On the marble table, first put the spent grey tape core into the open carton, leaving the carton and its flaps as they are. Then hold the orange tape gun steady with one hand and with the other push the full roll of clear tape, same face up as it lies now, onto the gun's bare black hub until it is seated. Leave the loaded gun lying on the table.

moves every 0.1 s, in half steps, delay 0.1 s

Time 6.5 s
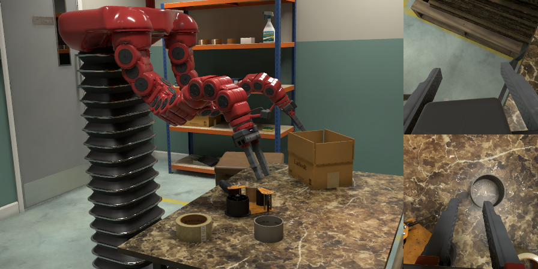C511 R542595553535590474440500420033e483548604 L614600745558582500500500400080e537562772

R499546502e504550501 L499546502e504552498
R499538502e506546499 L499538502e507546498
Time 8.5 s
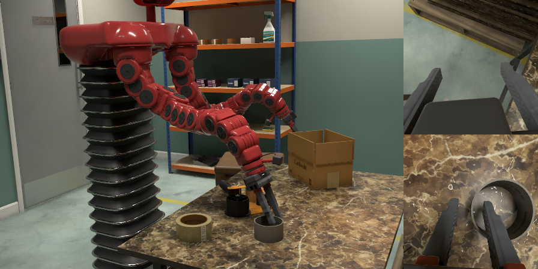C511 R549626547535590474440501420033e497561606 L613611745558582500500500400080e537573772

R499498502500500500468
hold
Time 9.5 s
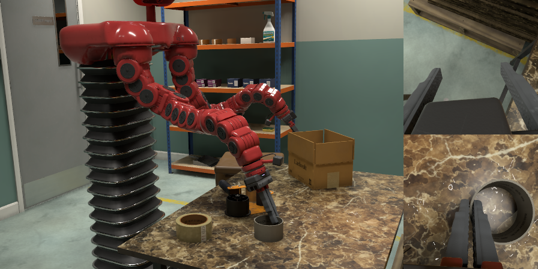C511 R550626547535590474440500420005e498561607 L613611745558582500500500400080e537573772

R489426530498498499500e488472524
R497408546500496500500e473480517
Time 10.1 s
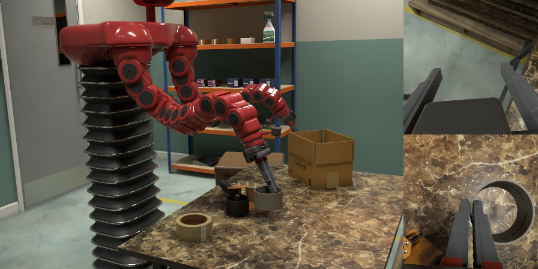C511 R552605560537589474445499417005e492557610 L613611745558582500500500400080e538574772

R549414596503484500500e539446541
R551412597503484500500e546440552
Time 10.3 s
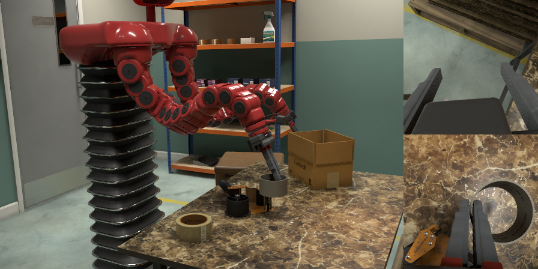C511 R556598568538590477449499414005e493555611 L614611745558582500500500400080e537573772

R555416598502484501500e555444556 L497498500
R557418599502484501500e558448556
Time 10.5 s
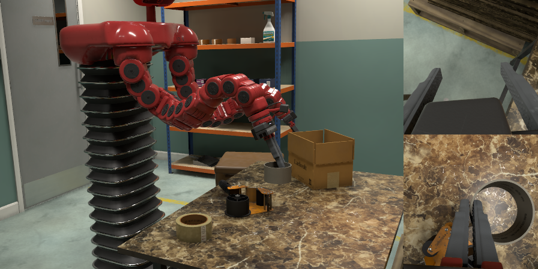C511 R561591576539590479453500412005e496550616 L614611745558582500500500400080e538573772

R556426603502484501500e556454558
R555430608500482500500e553458558
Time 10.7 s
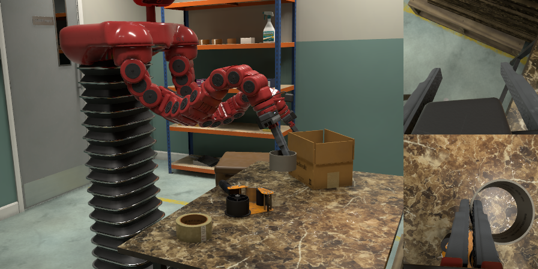C511 R565585584539590481457500410005e500545620 L614611745558582500500500400080e538574772

R557436612500482500500e551462564 L497496500
R555444613500480500500e554464566
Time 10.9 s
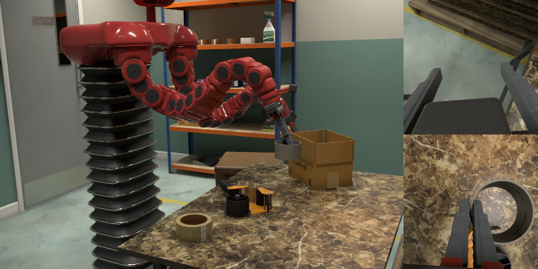C511 R570579594541590483462500407005e504542625 L614611745558582500500500400080e538574772

R560450614500480500500e558468569
R561456616501480498500e556472571
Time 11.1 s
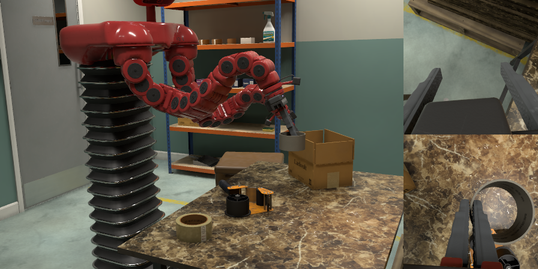C511 R575574603542590485468500405005e508539631 L613611745558582500500500400080e537573772

R560468617500482500500e557476579
R562474618500480500500e556472591
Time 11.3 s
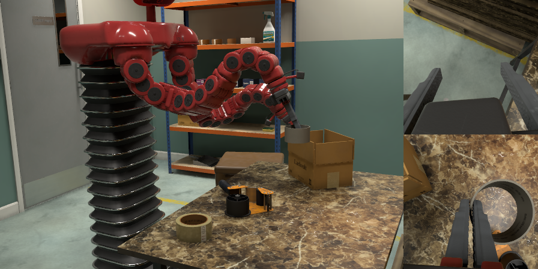C511 R581571613542590488473500404005e513536637 L613611745558582500500500400080e537573772

R563484620500478500500e551468602
R564494622500476500500e545464610
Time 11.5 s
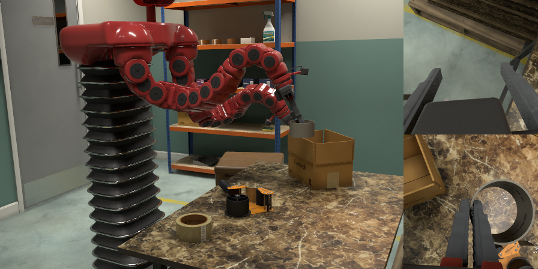C511 R587569624543590491479500402005e518534644 L614611745558582500500500400080e537574772

R564500622500476497500e539462611
R562506621498478499500e533458606
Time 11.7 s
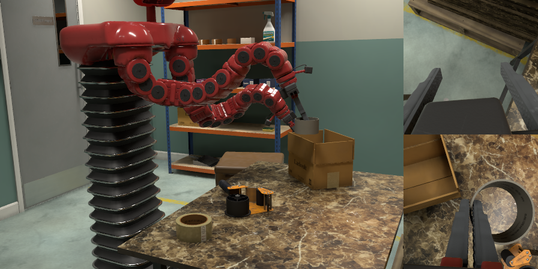C511 R592569634543590495486501401005e522530653 L614611745558582500500500400080e538574772

R560508620498478499500e535460597
R562510621497480498500e532470582
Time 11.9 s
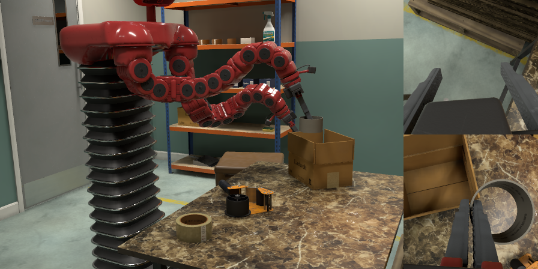C511 R598570645543590498493501400005e525527663 L614611745558582500500500400080e537573772

R562512618498480496500
R562516618500482497500e536492554 Le503498500
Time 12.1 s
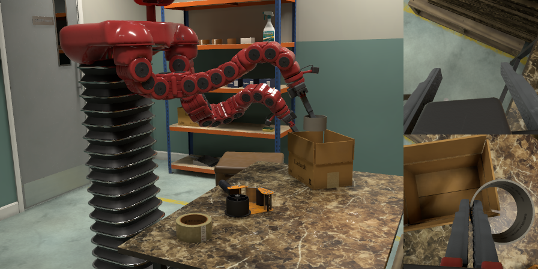C511 R603571655543590500499500400005e528523670 L614611745558582500500500400080e537573772

R561514613501484496500e538488546 Le504500501
R556516606501484498500e535478536
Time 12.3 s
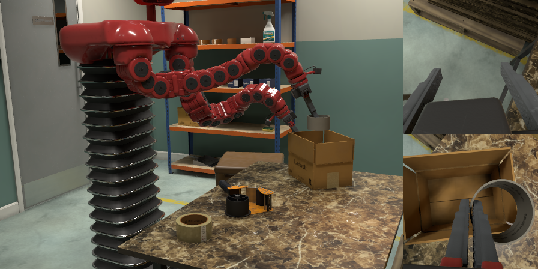C511 R609572666543590502505499400005e531522676 L613611745558582500500500400080e537573772

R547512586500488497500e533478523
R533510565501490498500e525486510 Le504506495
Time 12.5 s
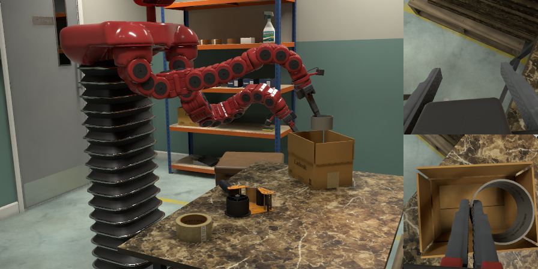C511 R614574675543590503509499400005e535520679 L614611745558582500500500400080e537573772

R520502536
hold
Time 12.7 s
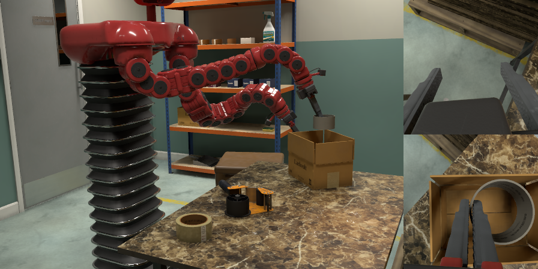C511 R617575681543590504512499401005e537518681 L614611745558582500500500400080e537573772

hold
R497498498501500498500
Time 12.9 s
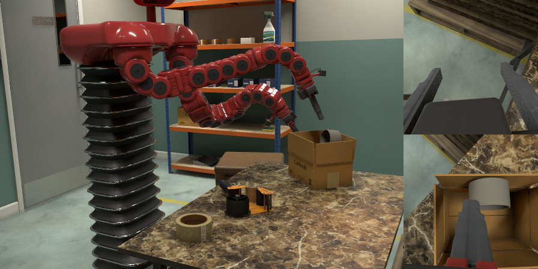C511 R618575682543590505513500401000e538518681 L613611745558582500500500400080e537574772

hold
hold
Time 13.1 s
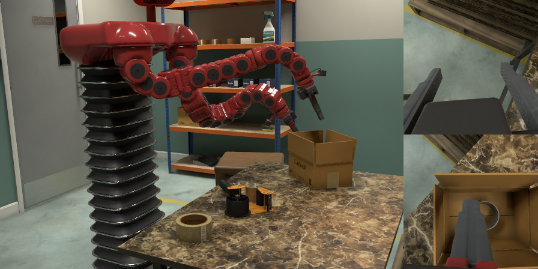C511 R618575682544590505513500401000e538518681 L613611745558582500500500400080e538574772

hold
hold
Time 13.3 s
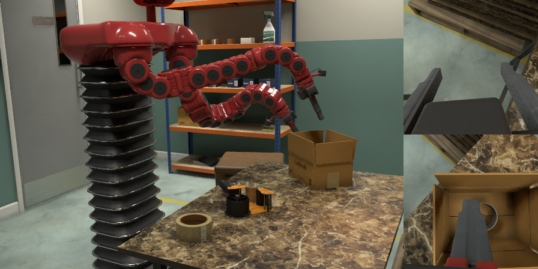C511 R618575681544590505513500401000e538519681 L614611745558582500500500400080e538574772

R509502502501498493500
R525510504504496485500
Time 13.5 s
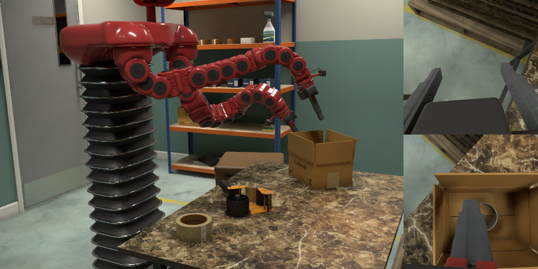C511 R618575681544590505513500401000e538519681 L614611745558582500500500400080e538574772

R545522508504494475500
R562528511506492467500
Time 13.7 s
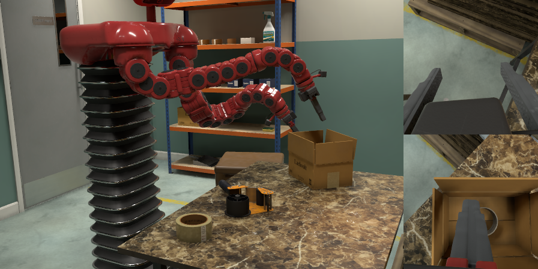C511 R620577682548588507514500401000e538521681 L613611745558582500500500400080e538574772

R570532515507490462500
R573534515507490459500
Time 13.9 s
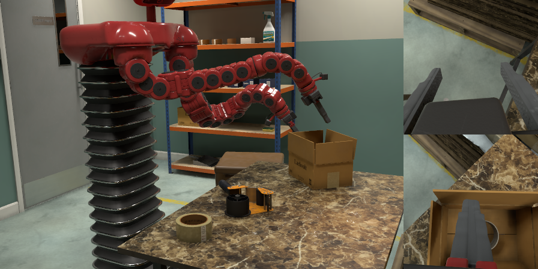C511 R626579683556583510517500401000e538525680 L614611745558582500500500400080e538574772

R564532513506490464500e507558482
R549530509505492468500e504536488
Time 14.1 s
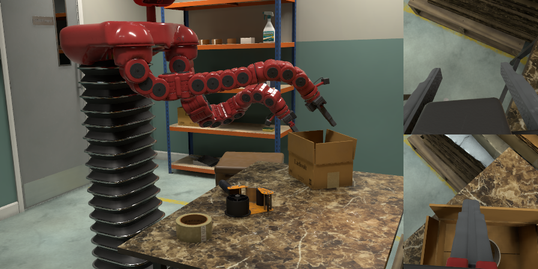C511 R632583685564576513520500402000e538530679 L614611745558582500500500400080e538574772

R527530504e503532490
R510532497502500488500e499528494
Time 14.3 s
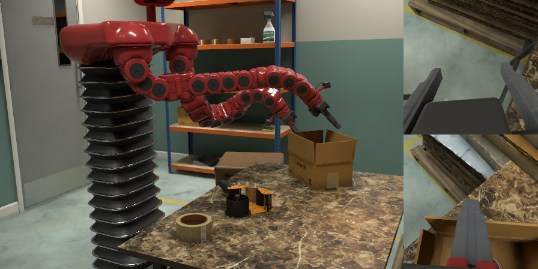C511 R637586686569571516522500403000e539533678 L614611745558582500500500400080e537574772

R497520495e498510503
R484512495e491490508 Le502502497
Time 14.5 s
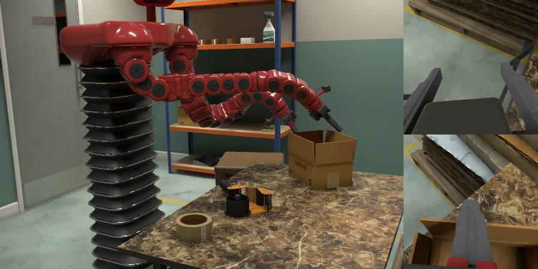C511 R638588686571569516522500403000e539536677 L614611745558582500500500400080e537574772

R476504498
R474498497
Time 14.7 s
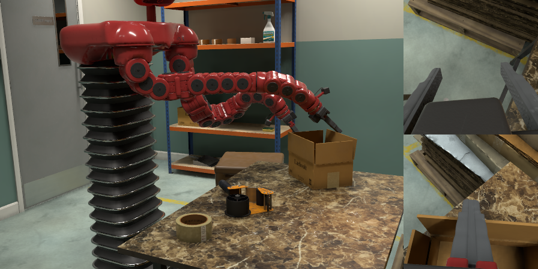C511 R636590685571568516522500403000e538536678 L614611745558582500500500400080e537574772

hold
R488500498
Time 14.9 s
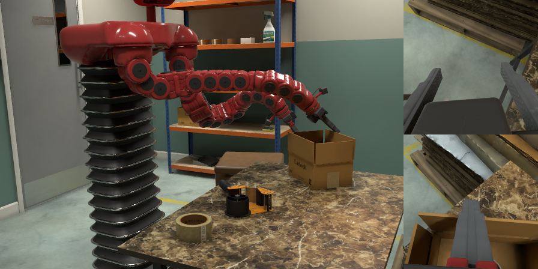C511 R635589685572568516522500402000e537534679 L613611745558582500500500400080e538574772

hold
R496500499
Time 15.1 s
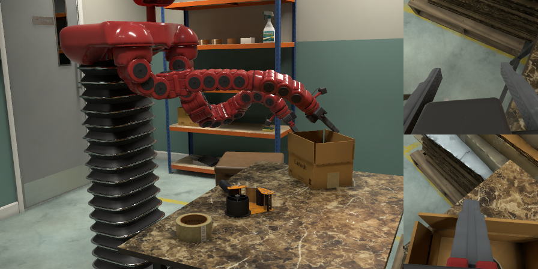C511 R634590685572568516522500402000e536533680 L613611745558582500500500400080e538574772

R496498499
hold
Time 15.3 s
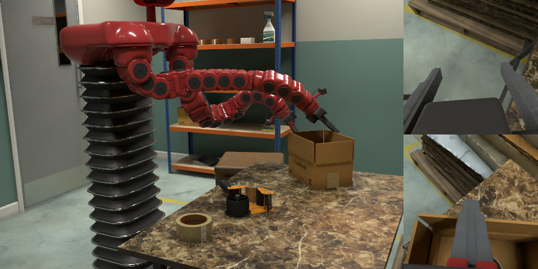C511 R634590685571568516522500402000e536533680 L614611745558582500500500400080e538574772

R496494499 L498494499
R496486499e502494497 L498486499e501488498
R496474499e502480497 L497474498e501476498
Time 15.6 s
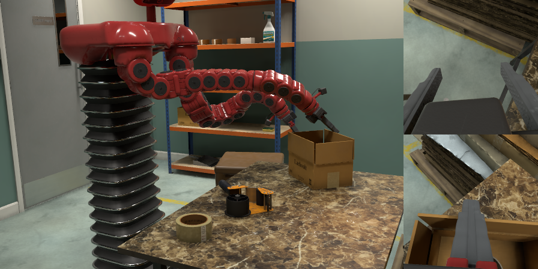C511 R634590685571568516522500402000e536533680 L614611745558582500500500400080e538574772

R497460500e502466497 L496460499e501462498
R497448500e502454497 L496448499e502454497
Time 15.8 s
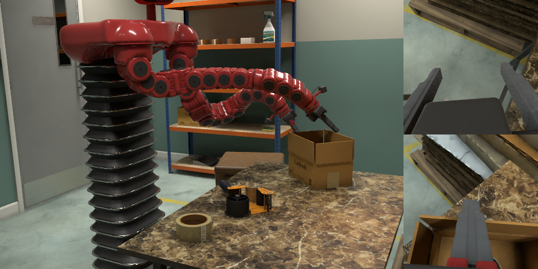C511 R634587685571568516522500402000e536532680 L614608745558582500500500400080e538572772

R496434499e502444497 L497436500e504444498
R496430499e502440497 L498432499e507440498
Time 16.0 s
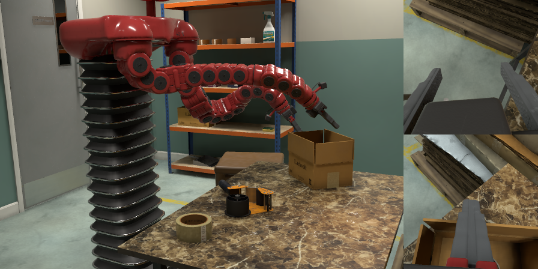C511 R634583685571568516522500402000e536528680 L613604745558582500500500400080e538568772

R496434499e502444497 L498436499e504444498
R496444499e502452497 L497446500e502448497
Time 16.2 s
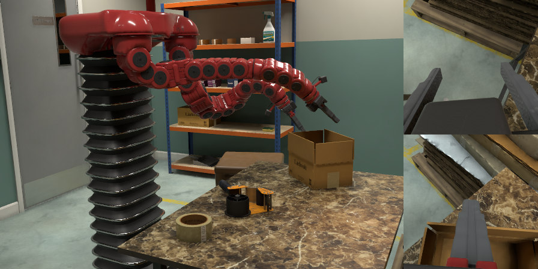C511 R634577685571568516522500402000e536522680 L614598745558582500500500400080e538563772

R497444498e502450497 L497444500e501448498
R497442500e502448497 L497444500e501446498
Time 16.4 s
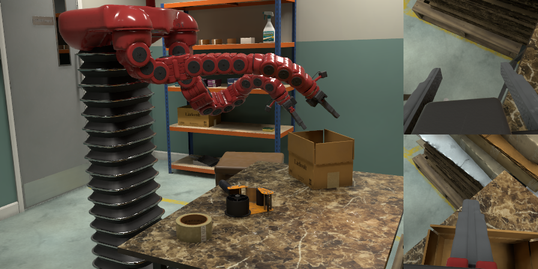C511 R634573685571568516522500402000e536518680 L614594745558582500500500400080e538558772

R497444500e502450497 L497444498e502448497
R496448499e502454497 L497448498e502452497
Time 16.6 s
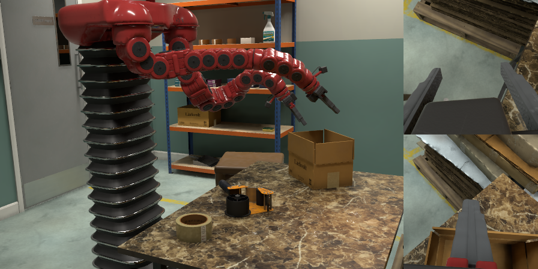C511 R634568685571568516522500402000e536513680 L614589745558582500500500400080e538554772

R496452499e502458497 L497450498e502454497
R496452499e502458497 L497452500e501454498
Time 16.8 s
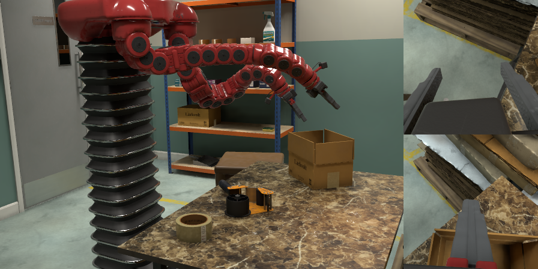C511 R634564685571568516522500402000e536508680 L614585745558582500500500400080e538549772

R497448500e502456497 L497450500e501452498
R496446499e502454497 L497448500e501452498
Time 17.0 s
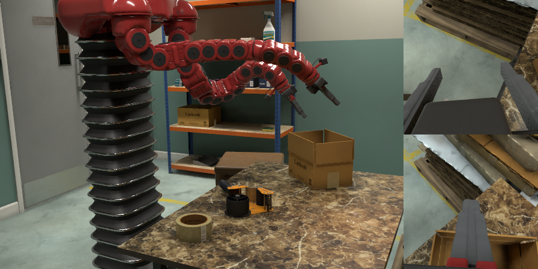C511 R634560685571568516522500402000e536505680 L614581745558582500500500400080e538545772

R496448499e502456497 L496448499e502452497
R496446499e502452497 L497446500e502450497
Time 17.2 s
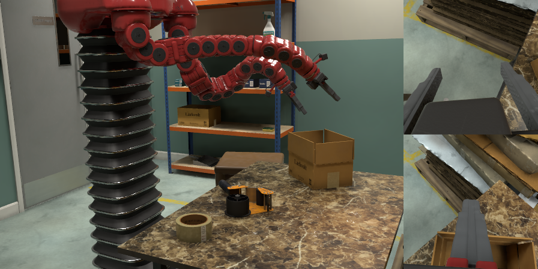C511 R634555685571568516522500402000e536500680 L614576745558582500500500400080e538541772

R496444499e502452497 L497446500e502448497
R496444499e502450497 L498444499e502446497
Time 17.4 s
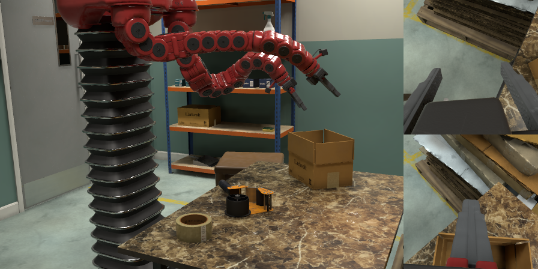C511 R634551685571568516522500402000e536496680 L614572745558582500500500400080e538537772

R496448499e502454497 L497448498e500450497
R496458499e504462495 L497458498e498456496
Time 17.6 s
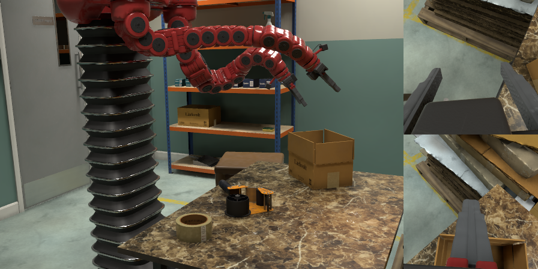C511 R634547685571568516522500402000e536491680 L614568745558582500500500400080e538532772

R496472499 L496472499e500470497
L497484500
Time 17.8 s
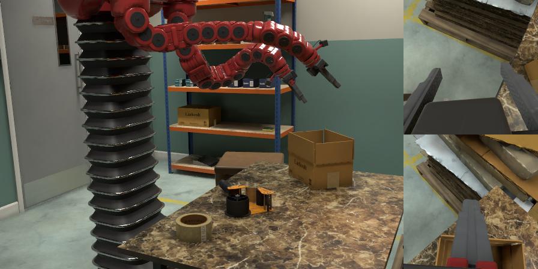C511 R634543685571568516522500402000e536487680 L614564745558582500500500400080e538528772

R496494499
hold
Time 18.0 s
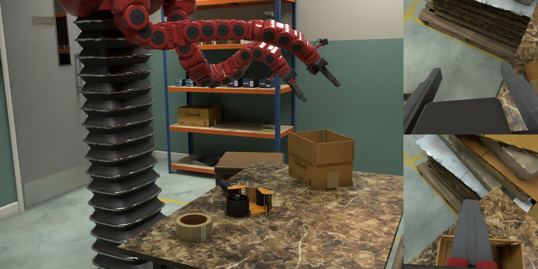C511 R634543685571568516522500402000e536486680 L613564745558582500500500400080e537526772

hold
hold
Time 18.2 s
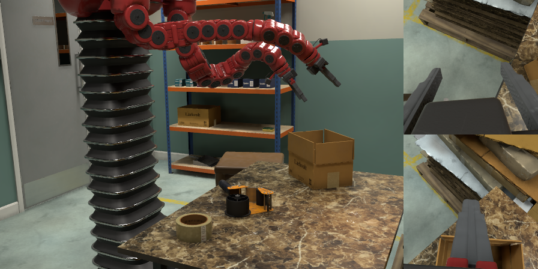C511 R634542685571568516522500402000e536486680 L614563745558582500500500400080e537526772

R478496485494498501540 L482502483502504501472
R461496469487494500500 L466510465500510503500
R437498447476490501500e455506508 L446520439502516504500e483508489
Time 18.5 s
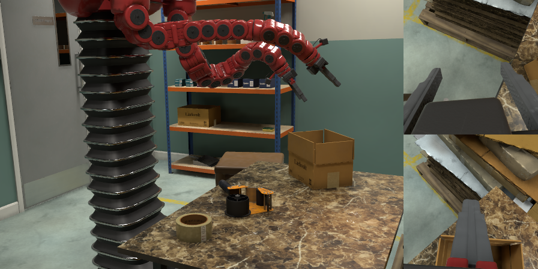C511 R634542684571568516522499403000e536486680 L613564744557582500500500400080e537526772

R423498433470488502500e445516508 L433526426501520506500e479504491
R431498439475490503500e452518505 L438524433501518506500e485502490
